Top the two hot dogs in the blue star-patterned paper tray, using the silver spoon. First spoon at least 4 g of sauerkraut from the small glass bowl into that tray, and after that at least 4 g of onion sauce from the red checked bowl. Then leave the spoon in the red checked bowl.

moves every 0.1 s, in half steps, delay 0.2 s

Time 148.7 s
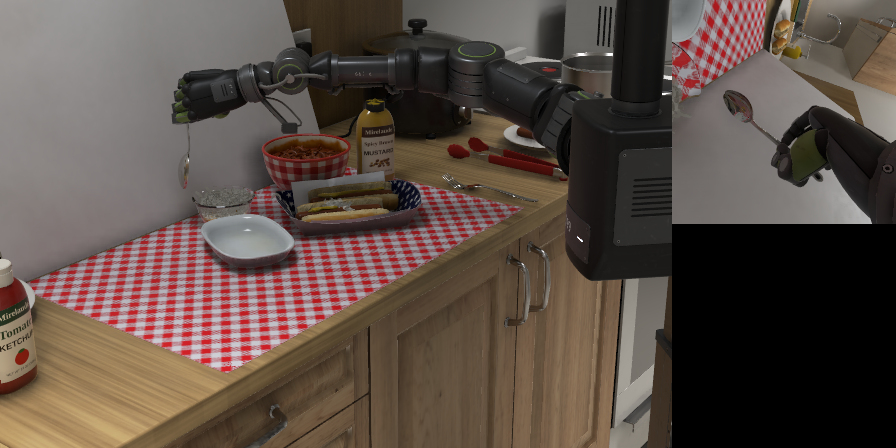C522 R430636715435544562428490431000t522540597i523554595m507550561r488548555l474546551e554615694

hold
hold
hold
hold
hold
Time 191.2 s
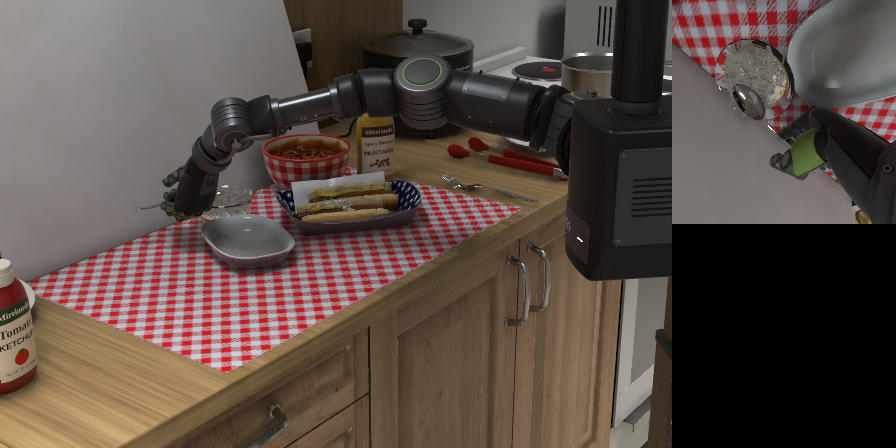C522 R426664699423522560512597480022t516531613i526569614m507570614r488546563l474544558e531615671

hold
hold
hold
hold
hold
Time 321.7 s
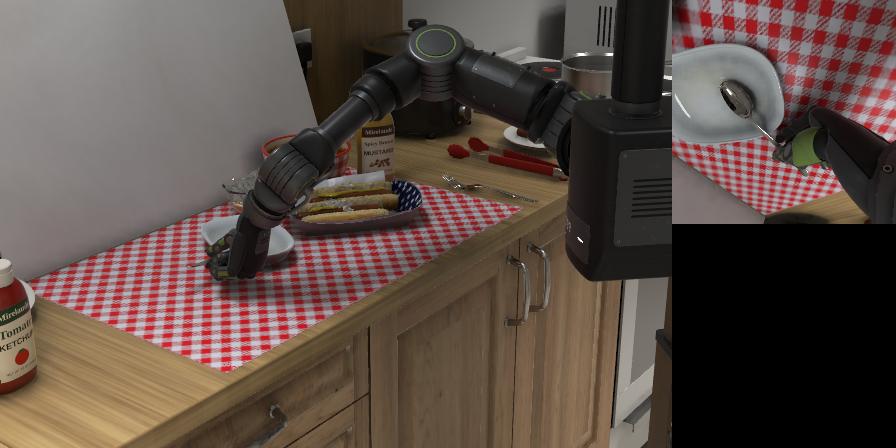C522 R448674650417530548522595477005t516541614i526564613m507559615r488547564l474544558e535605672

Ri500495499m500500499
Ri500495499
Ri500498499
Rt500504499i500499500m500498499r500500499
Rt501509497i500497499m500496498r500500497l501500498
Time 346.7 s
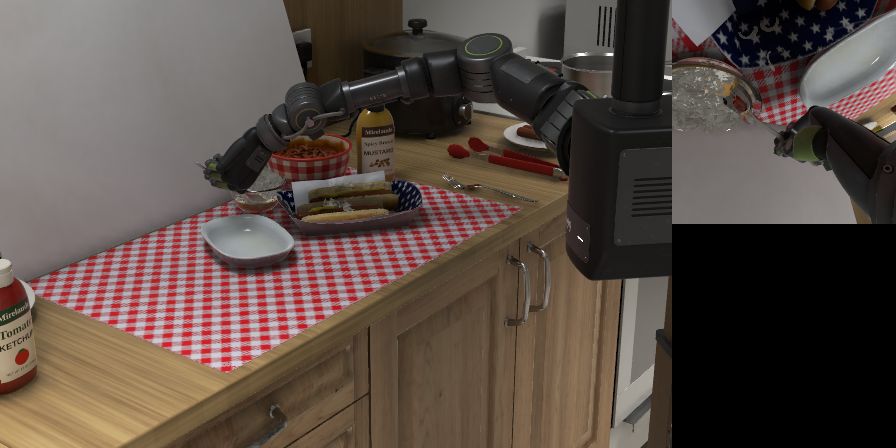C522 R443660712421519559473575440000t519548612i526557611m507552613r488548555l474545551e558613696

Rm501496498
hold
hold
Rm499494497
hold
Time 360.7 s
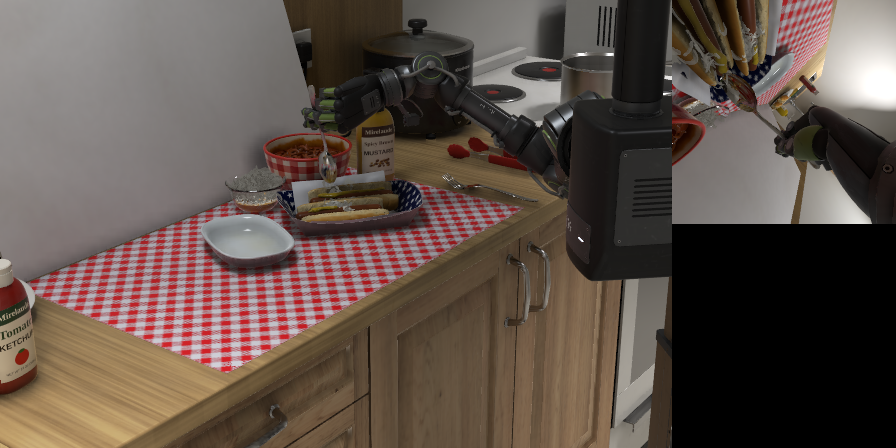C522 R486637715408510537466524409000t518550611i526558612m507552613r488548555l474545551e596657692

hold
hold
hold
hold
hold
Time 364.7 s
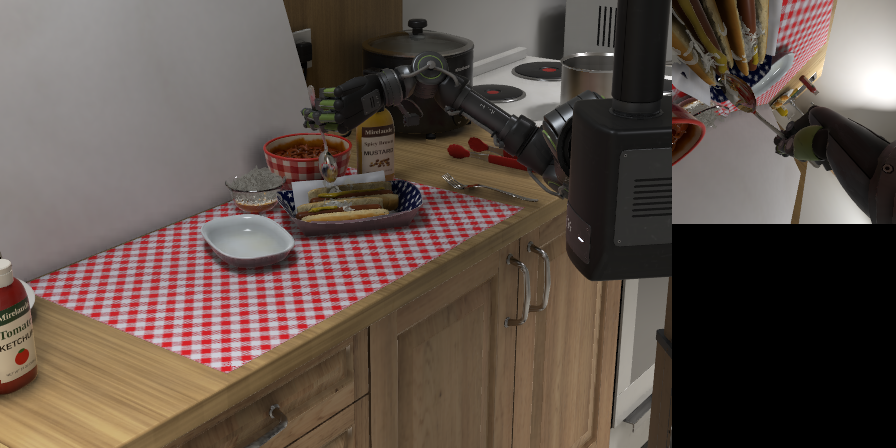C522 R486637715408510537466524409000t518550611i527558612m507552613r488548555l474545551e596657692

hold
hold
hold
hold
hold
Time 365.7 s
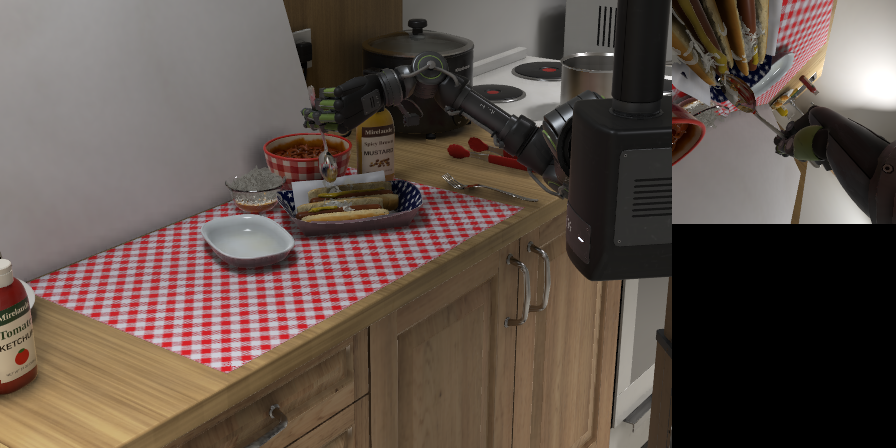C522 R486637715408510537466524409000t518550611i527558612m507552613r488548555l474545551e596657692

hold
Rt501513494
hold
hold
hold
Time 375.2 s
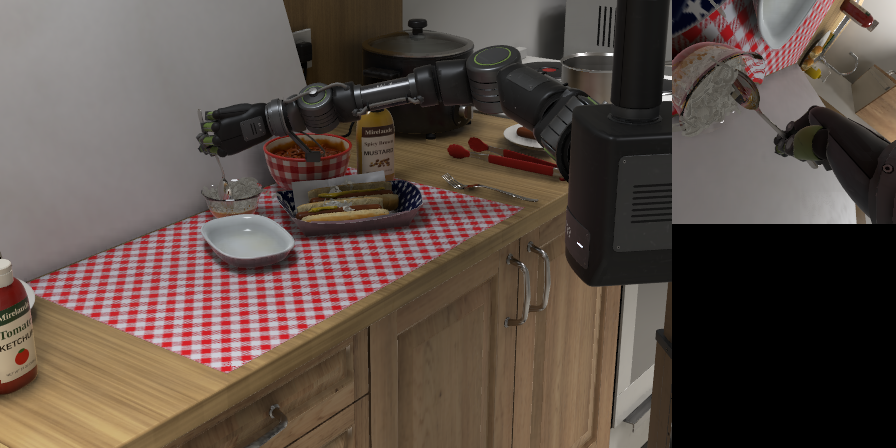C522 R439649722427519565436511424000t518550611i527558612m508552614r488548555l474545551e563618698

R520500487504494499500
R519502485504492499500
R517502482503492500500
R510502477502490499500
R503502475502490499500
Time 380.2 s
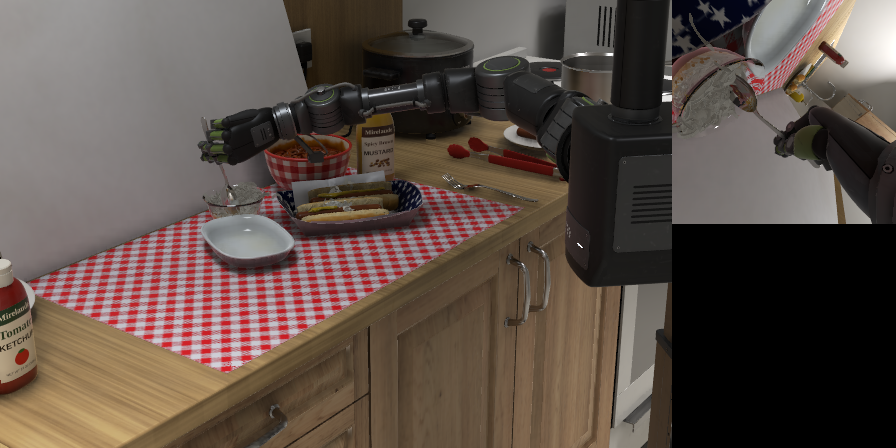C522 R441649711414518548454514412000t518549612i527557611m507551614r488548555l474545551e566623700

hold
hold
hold
hold
hold
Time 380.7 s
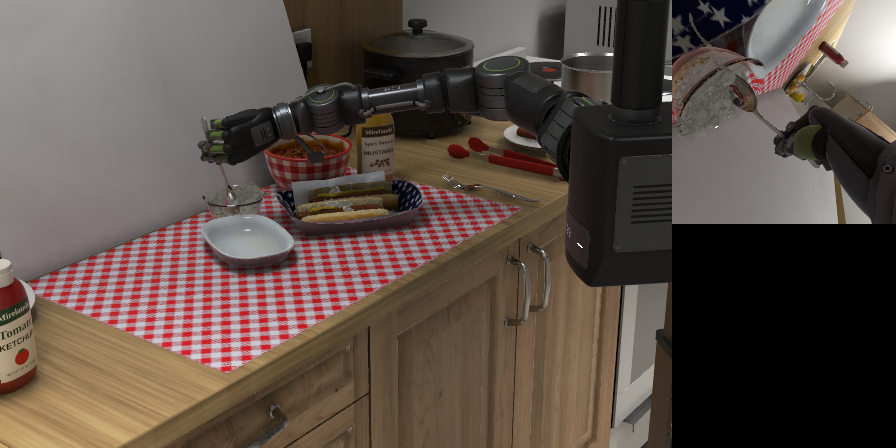C522 R441649711414518548454514412000t518549612i527557611m507551614r488548555l474545551e566623700

hold
hold
R492500496502510499500
R481500495500520497500
R477498493500524497500
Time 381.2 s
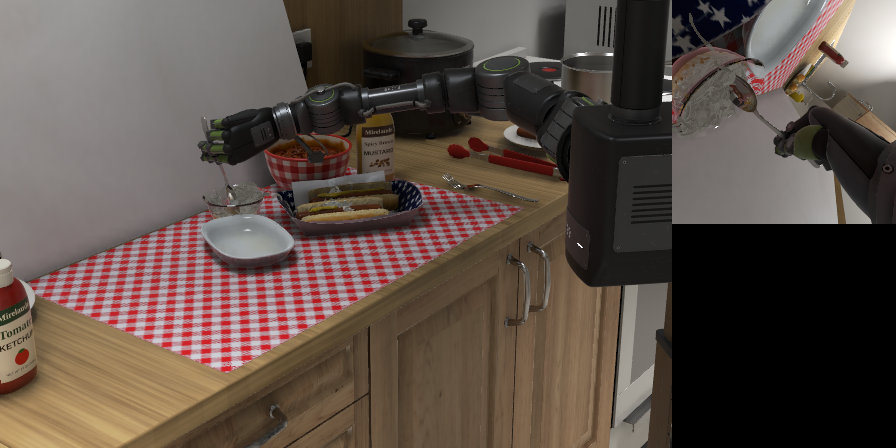C522 R441649711414518548454514412000t518549612i527557611m507551614r488548555l474545551e566623700

R479498496499524498500t501517492i498493498
R484498502498524501500e465442474
R486498508497526502500
R486494508497526502500
R487498510498528501500e447438442
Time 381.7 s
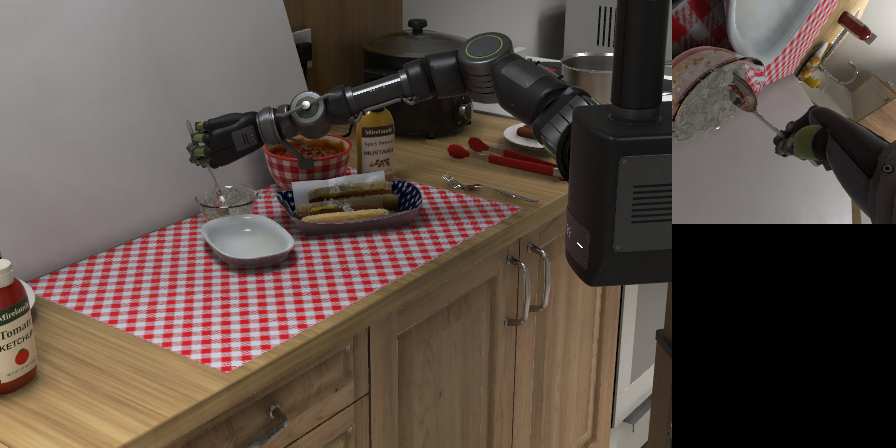C522 R436650711426519565437515424000t518550611i528557611m507552614r488548555l474545551e559613696

R489500511500528500500e442444428
R490500510500528500500e431444404
R498496507500520500500e441454404
R506488501501512502500e461466424
R513482500e486476455
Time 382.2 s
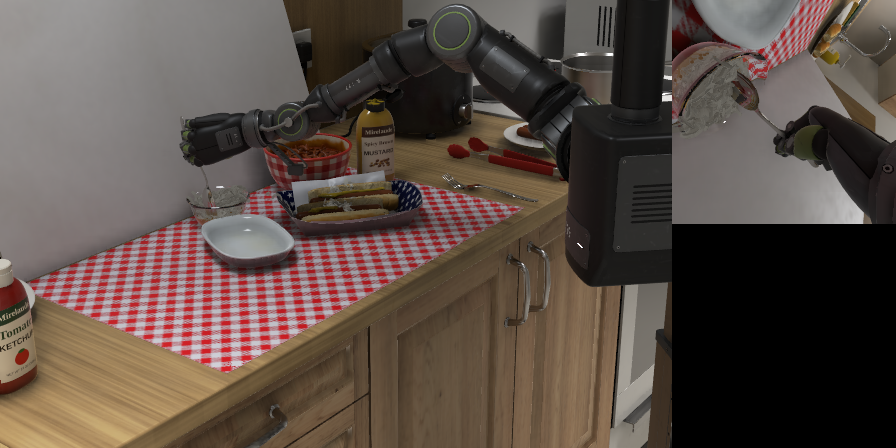C522 R433649715443519580421513440000t518550611i528557612m507552614r488548555l474545551e546597680

R513476500502502499500e501480479
R508470501502498496500e509482493
R504464499504496495500e512484499
R502458499504494492500e514486502
R502456499505494491500e519488508
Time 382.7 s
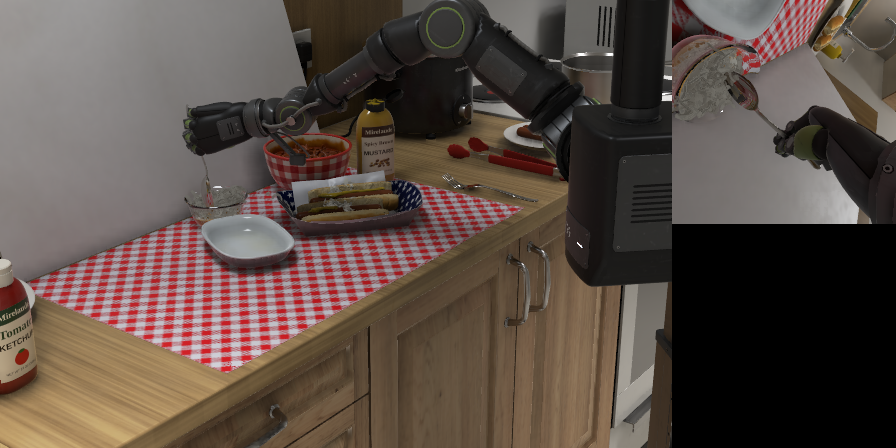C522 R435644716445519581420515442000t518550611i528558612m507552614r488548555l474545551e542590669

R500452500504492489500e523492520
R499454498504490489500e524498532
R501468502504494492500e518502527
hold
hold
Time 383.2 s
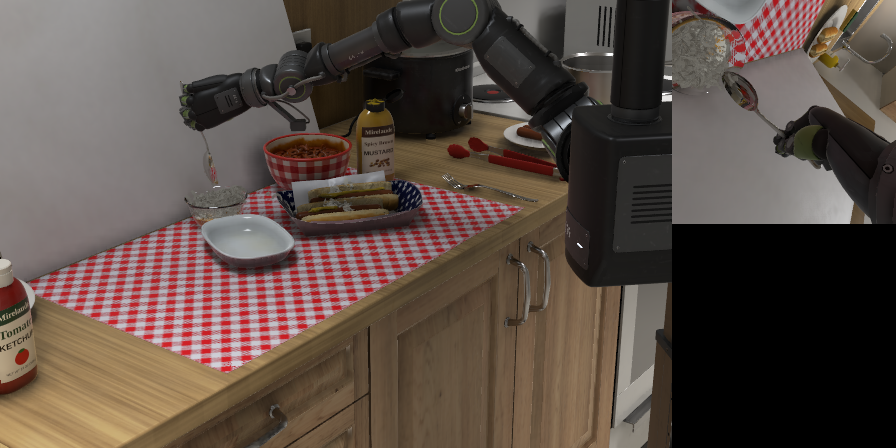C522 R434633716441521578426524437000t518550611i528558612m507552614r488548555l474545551e547587672

hold
hold
hold
hold
hold
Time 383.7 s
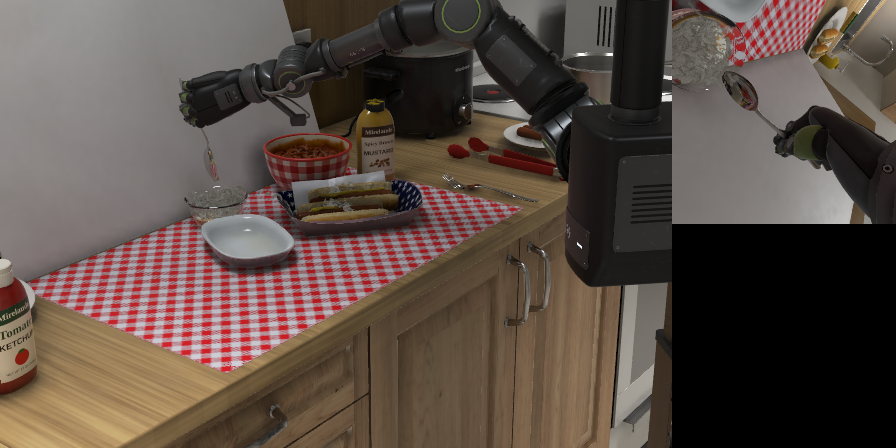C522 R434633716441521578426525437000t518550611i528558612m507552614r488548555l474545551e548587673

hold
hold
hold
hold
hold
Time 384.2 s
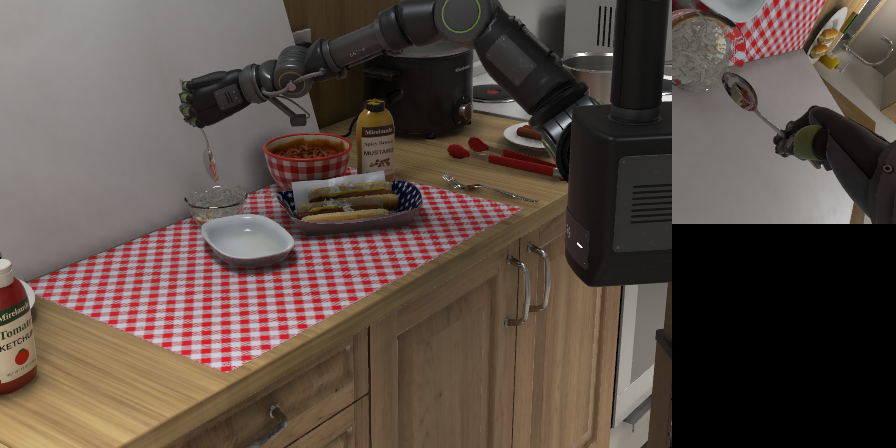C522 R434633716441521578426525437000t518550611i528558612m507552614r488548555l474545551e548587673

hold
hold
hold
hold
hold
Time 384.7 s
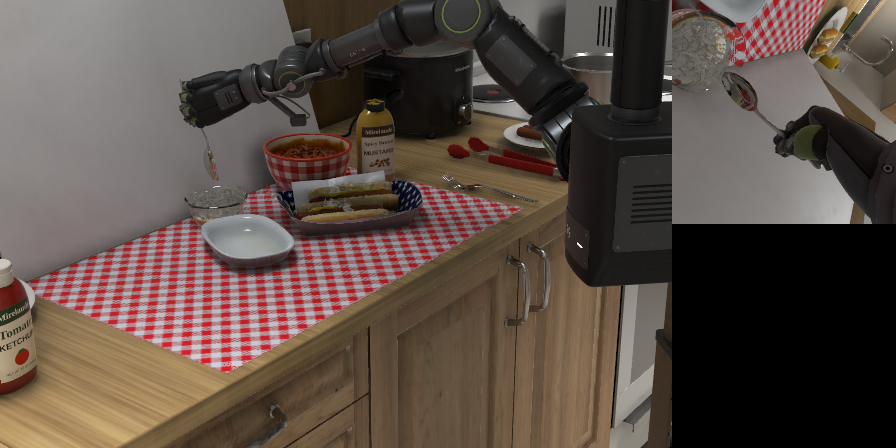C522 R434633716441521578426525437000t518550611i528558612m507552614r488548555l474545551e548587673

hold
hold
hold
hold
hold
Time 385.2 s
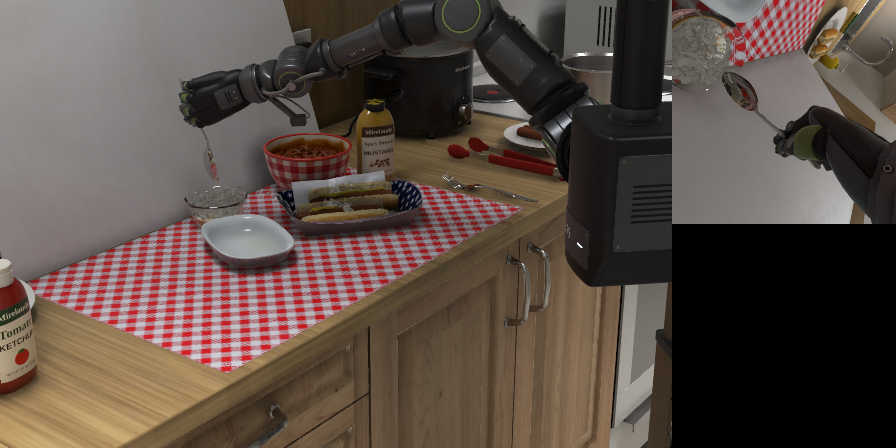C522 R434633716441521578426525437000t518550611i528558612m507552614r488548555l474545551e548587673

hold
hold
Rt501515493i497491497m498491495
hold
hold
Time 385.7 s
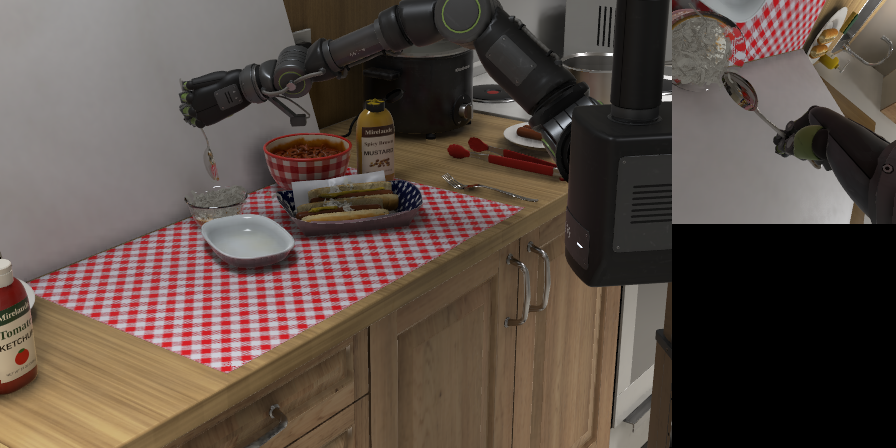C522 R434633716441521578426525437000t518550611i528558612m507552614r488548555l474545551e548587673

hold
hold
hold
hold
hold
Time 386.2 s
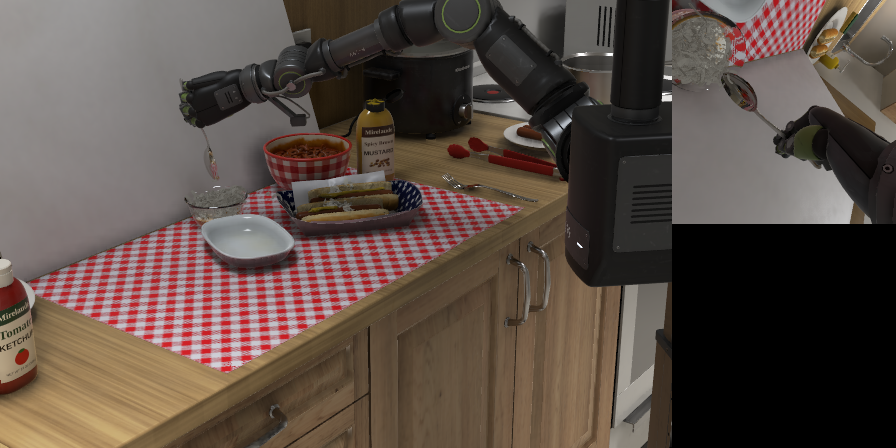C522 R434633716441521578426525437000t518550611i528557612m506551613r488548555l474545551e548587673

hold
hold
hold
hold
hold
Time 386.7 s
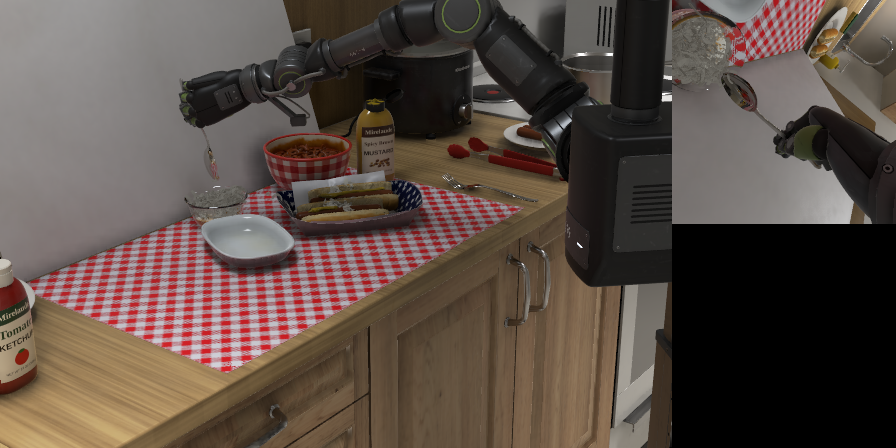C522 R434633716441521578426525437000t518550611i528557612m506551613r488548555l474545551e548587673

hold
hold
hold
hold
R497510490502484506500e512514541
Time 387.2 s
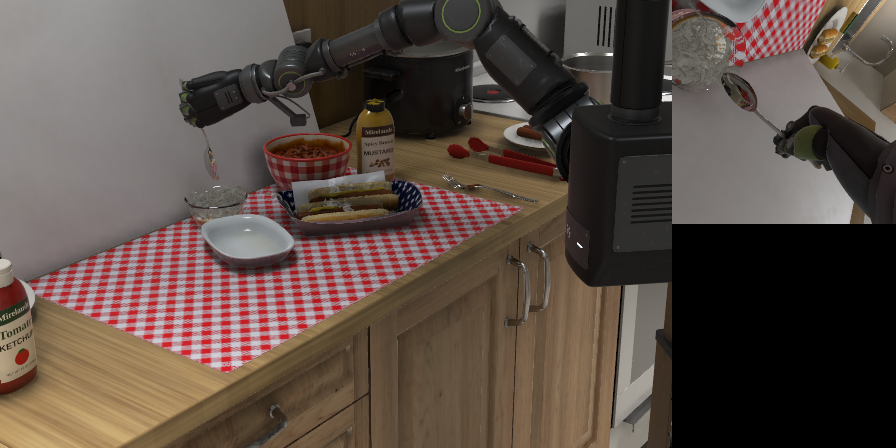C522 R434633716441521578426525437000t518550611i528557612m506551613r488548555l474545551e548587673

R494522482505472509500t502516493i496490497m499492496e528546582
R499524488503472510500e535568591
R502522493500478510500e536576573
R506516495500482510500e533574558
R509518498500486510500e522556538
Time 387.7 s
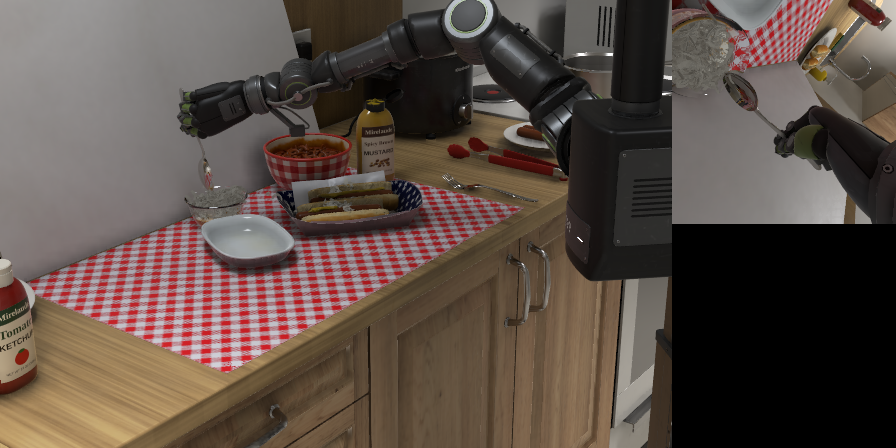C522 R433637714428516568436523427000t518550611i527558612m507551614r488548555l474545551e552594685

R513522500499488508500e513530520
R509528495499490506500t501517492i497489496m498493497
R506526495500494503500
R502524496
R502520496502498499500m498491496
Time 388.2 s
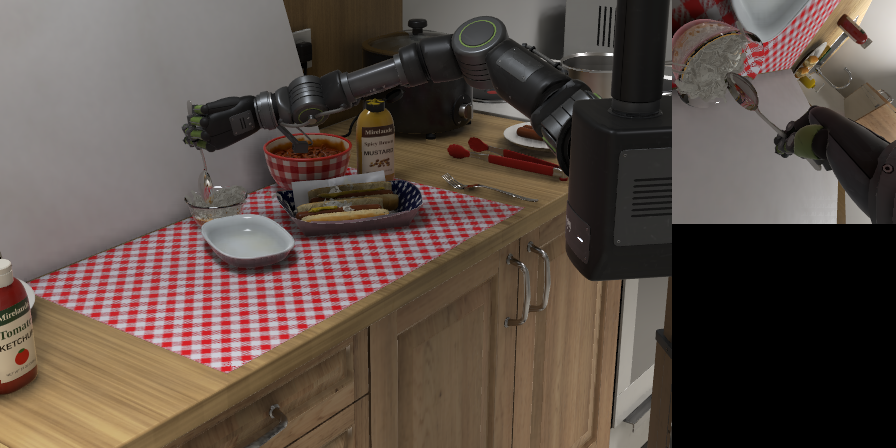C522 R434643714421511560443518420000t518550611i527558612m507551614r488548555l474545551e557606693

R499520493505498494500
R499516488510498490500
R498514484515498483500m498493496
R497512482521498478500
R498510484523498477500
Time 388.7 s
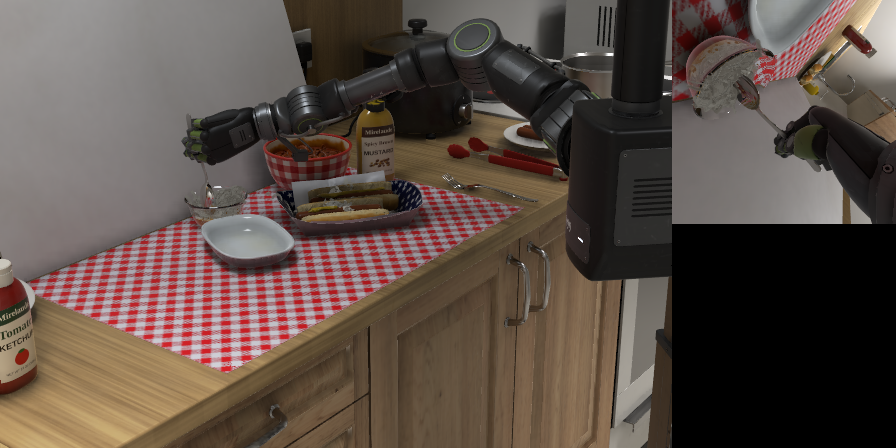C522 R434648713420513559445524420000t518549612i527557612m508550614r488548555l474545551e555607693

R499510486520498477500
R502510486520498477500
R503508488520498480500
R503510488518498481500
R504510489517498482500
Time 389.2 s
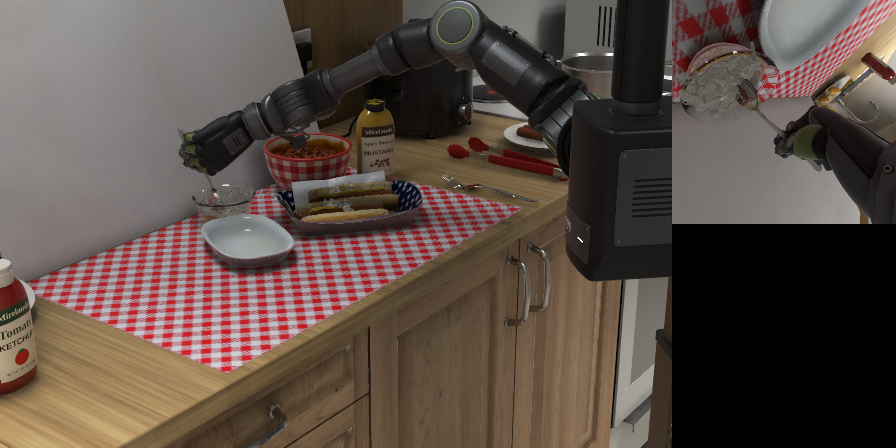C522 R433651709422517560454549426000t518550612i527558612m507550614r488548555l474545551e547596682

R504506492513500487500
hold
hold
hold
hold
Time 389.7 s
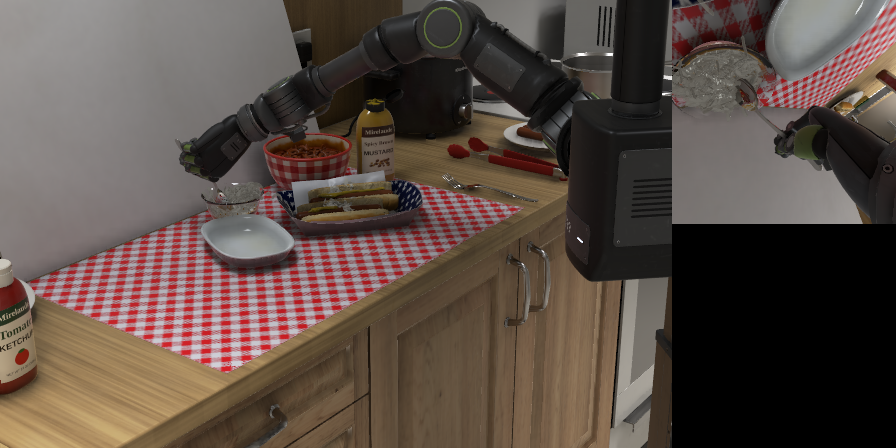C522 R433653708423519561460561431000t518550611i527558612m507550614r488548555l474545551e541592672

hold
hold
hold
hold
hold
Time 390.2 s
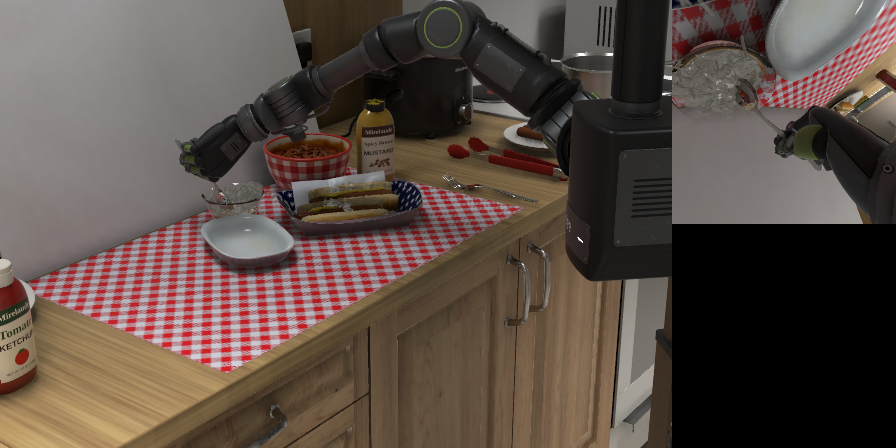C522 R433653708423519561460560431000t518550611i527558612m507550614r488548555l474545551e541592672

hold
hold
hold
hold
hold
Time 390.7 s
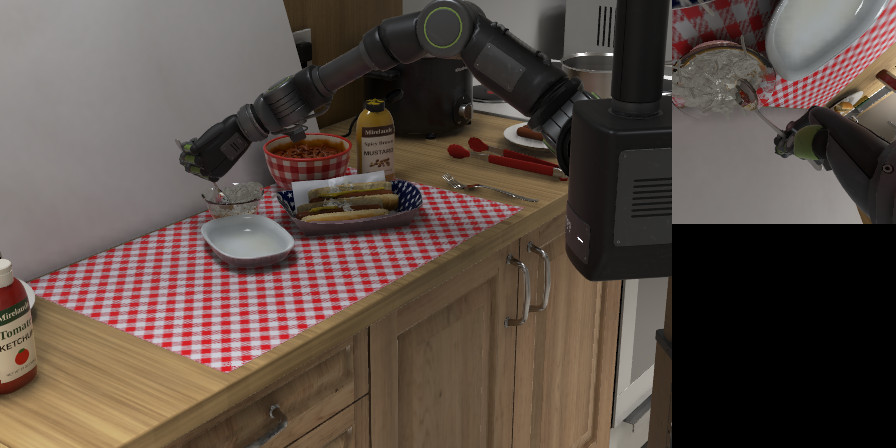C522 R433653708423519561460560431000t518550611i527558612m507550614r488548555l474545551e541592672

hold
hold
hold
hold
Rt500517492i498490497
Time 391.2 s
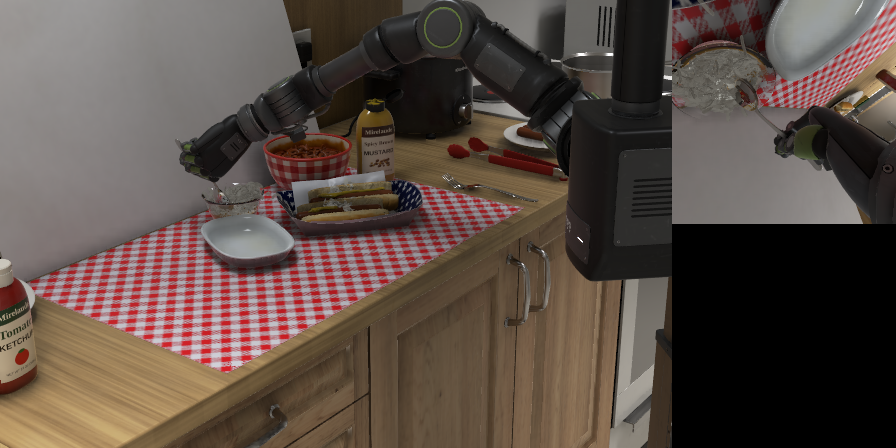C522 R433653708423519561460560431000t518550611i527558612m507550614r488548555l474545551e541592672

hold
hold
hold
hold
hold
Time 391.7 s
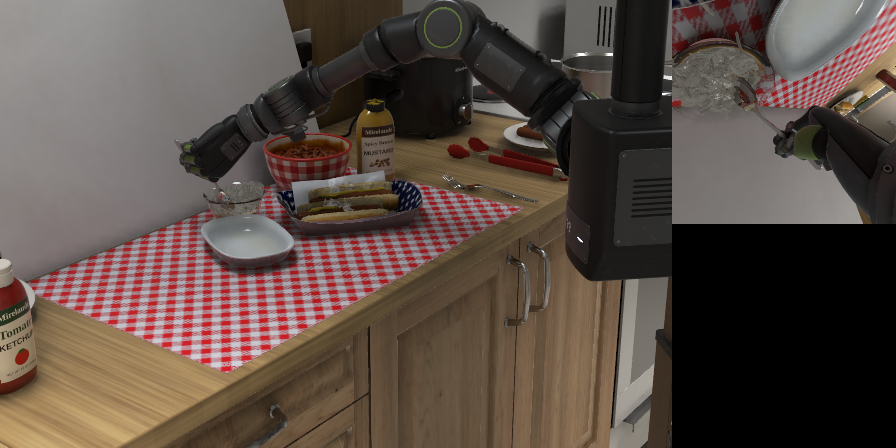C522 R433653708423519561460560431000t518549612i528557611m507550614r488548555l474545551e541592672

hold
hold
hold
hold
hold
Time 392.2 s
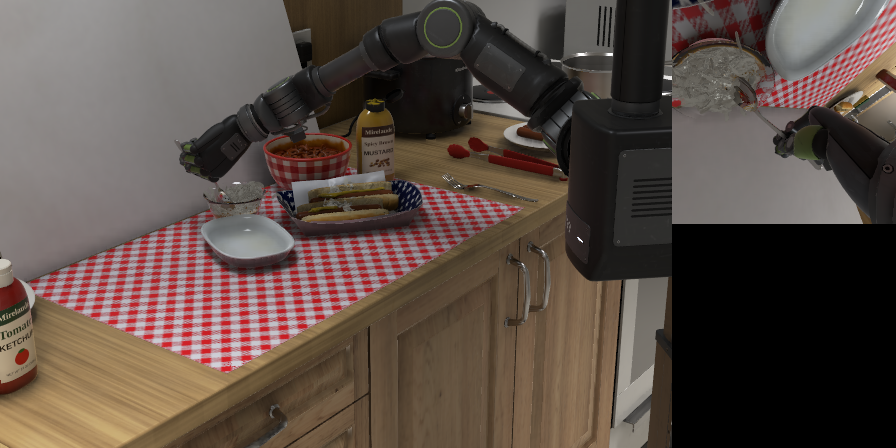C522 R433653708423519561460560431000t518549612i528557611m507550614r488548555l474545551e541592672

hold
hold
hold
hold
hold
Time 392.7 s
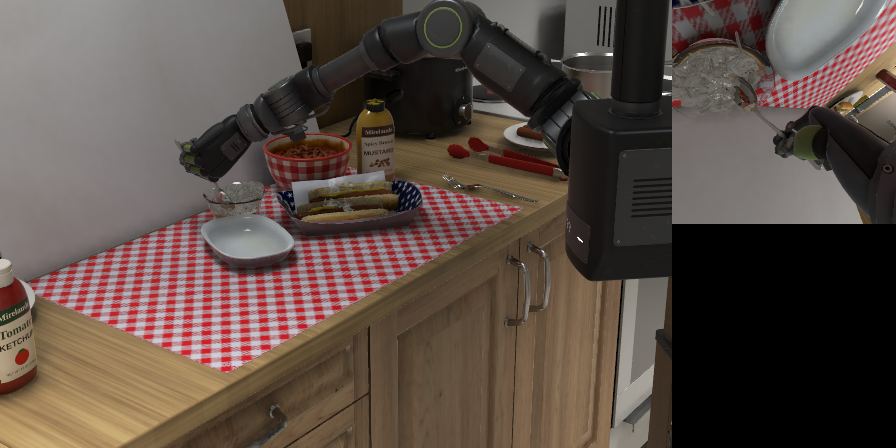C522 R433653708423519561460560431000t518549612i528557611m507550614r488548555l474545551e541592672

hold
hold
hold
hold
hold
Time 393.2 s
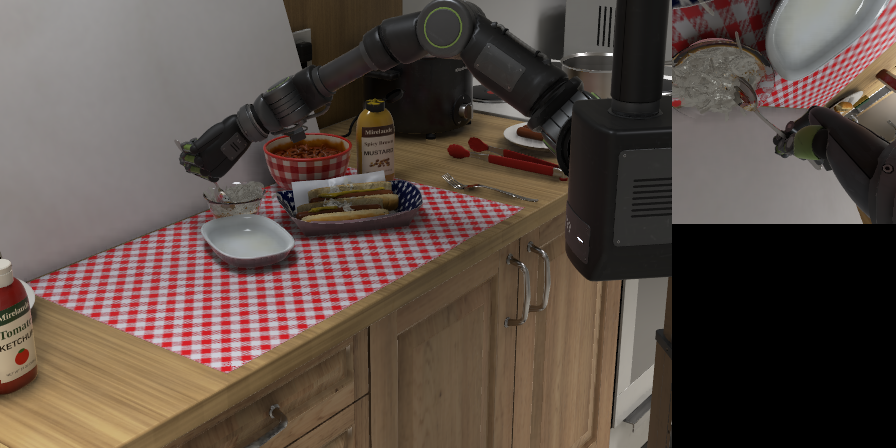C522 R433653708423519561460560431000t518549612i528557611m507550614r488548555l474545551e541592672

hold
hold
hold
Rt501518492
hold
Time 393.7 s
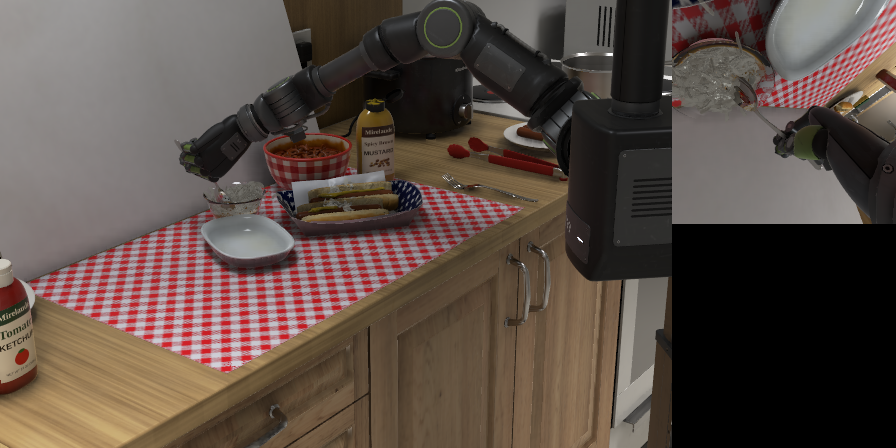C522 R433653708423519561460560431000t518549612i528557611m507550614r488548555l474545551e541592672

Ri496490497
hold
hold
hold
hold
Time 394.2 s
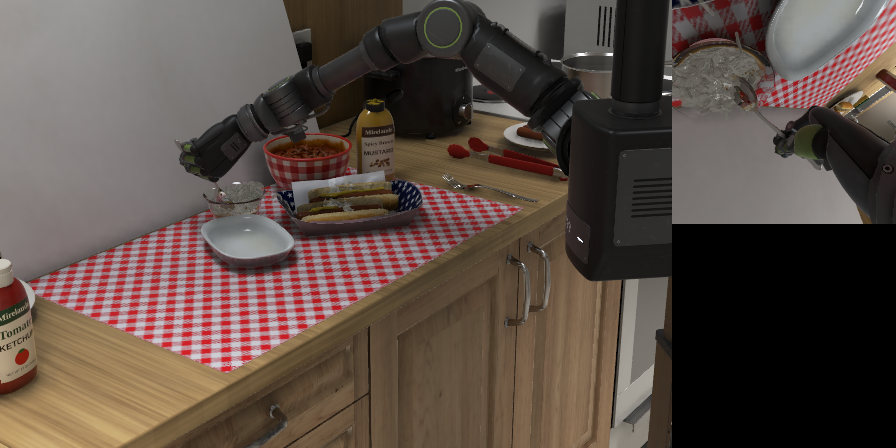C522 R433653708423519561460560431000t518550611i528557611m507551614r488548555l474545551e541592672

hold
hold
hold
hold
hold
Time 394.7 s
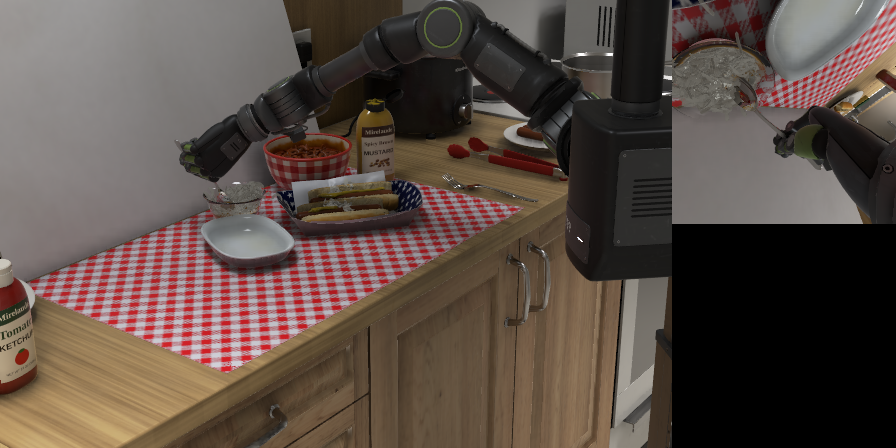C522 R433653708423519561460560431000t518550611i528557611m507551614r488548555l474545551e541592672

hold
hold
hold
hold
hold
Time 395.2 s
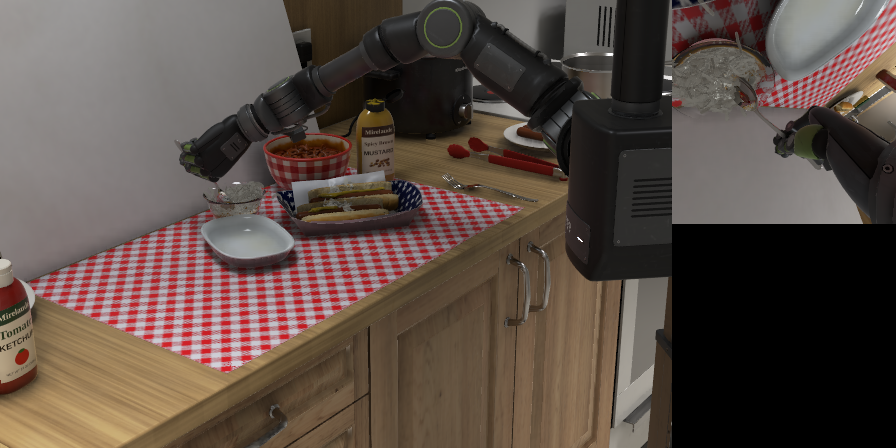C522 R433653708423519561460560431000t518550611i528557611m507551614r488548555l474545551e541592672

hold
hold
hold
hold
hold
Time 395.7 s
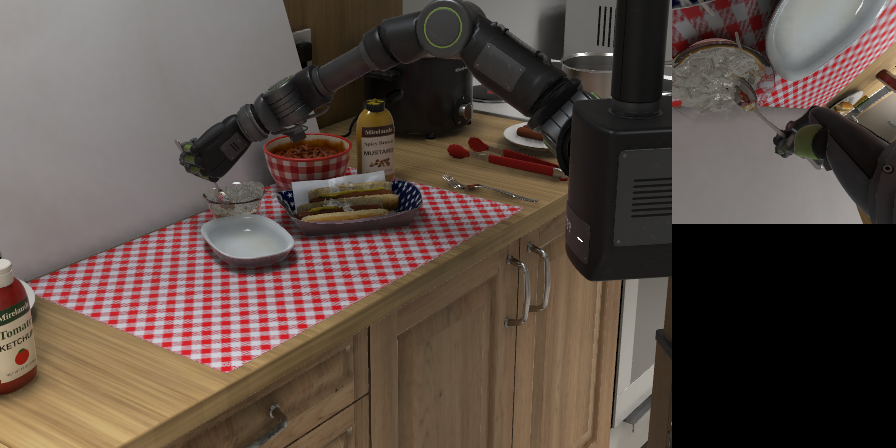C522 R433653708423519561460560431000t518550611i528557611m507551614r488548555l474545551e541592672

hold
hold
hold
hold
hold
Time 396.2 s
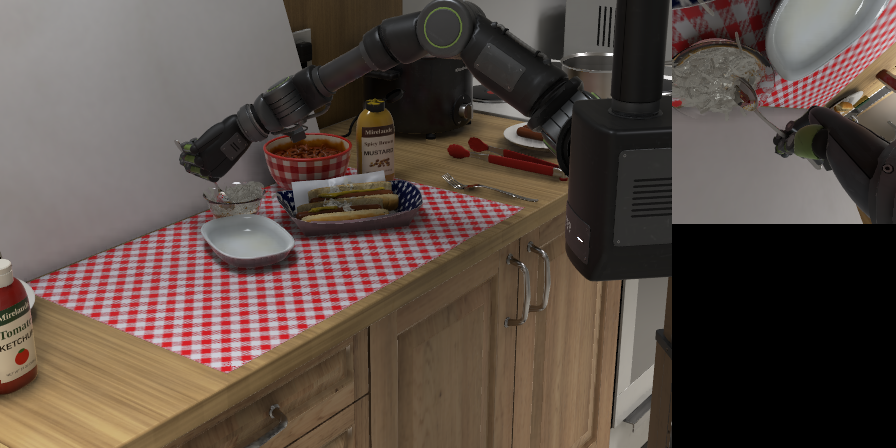C522 R433653708423519561460560431000t518550611i528557611m507551614r488548555l474545551e541592672

hold
hold
hold
hold
hold
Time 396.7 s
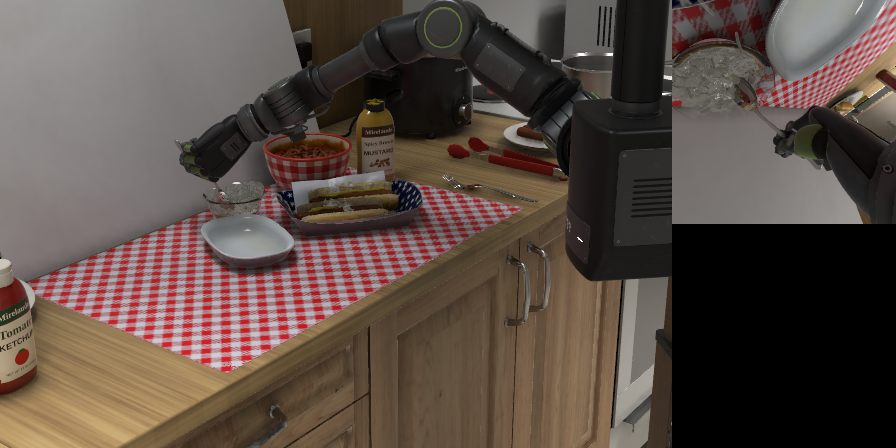C522 R433653708423519561460560431000t518550611i528557611m507551614r488548555l474545551e541592672

hold
hold
hold
hold
R499500488508494491500
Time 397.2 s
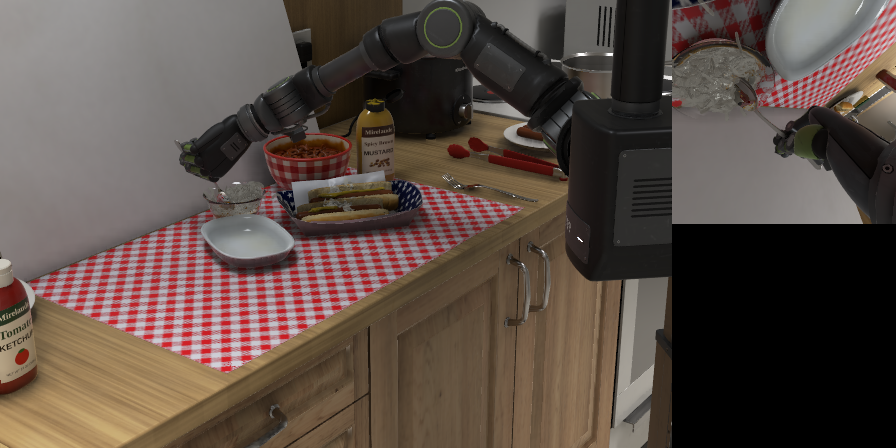C522 R433653708423519561460560431000t518550611i528557611m507551614r488548555l474545551e541592672

R494504479519488482500
R493510475526486478500
R496514475526486478500t502517492i496489496
R501516479527486476500
R504518479527486476500
